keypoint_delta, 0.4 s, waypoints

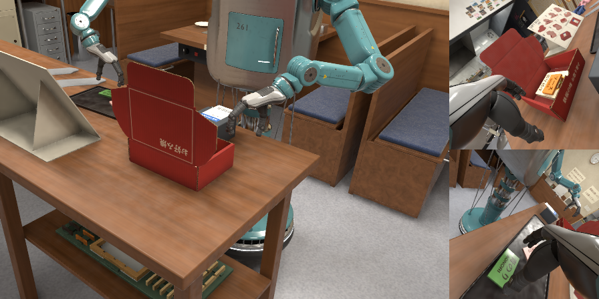R -404 561 1512, 1 100 0, 90 -1 -43, 92, tips 15 -7 125, 21 100 125, 4 100 125. L 87 498 1013, -24 96 -12, 87 27 41, 80, tips 15 1 125, 21 -94 126, 4 -94 125. Base. Camera 630, 3 48 87, 100 -6 0

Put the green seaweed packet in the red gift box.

R500555499504500499495500502m500500500 L500500500497499498505501502t500500500i500500500m500500500 B500500500
